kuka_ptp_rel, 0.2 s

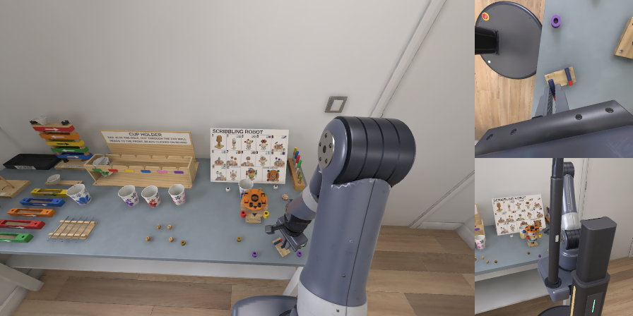R joints 4 34 122 0 24 -122, 350 -18 824, 0 0 -100, 88 48 0, 9. Torso joints 493. Base. Camera 26 157 1528, 76 3 -65, 5 -100 0

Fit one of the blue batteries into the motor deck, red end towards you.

PTP_REL {A1 -1.71, A2 -7.55, A3 -1.95, A4 -0.10, A5 9.43, A6 7.79}
GRIP(0.0)
